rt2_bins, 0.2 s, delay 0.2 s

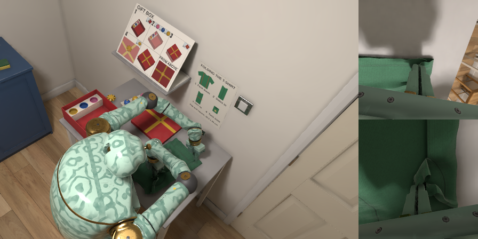R 347 119 807, 6 -20 -98, 30 -93 21, 3. L 607 136 805, 11 -35 -93, 28 -89 36, 2. Base. Camera 20 -467 2097, 36 53 -77, 91 -38 16

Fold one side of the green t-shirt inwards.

0 128 128 128 128 128 128 250 127 132 128 129 129 128 250 128 128 128
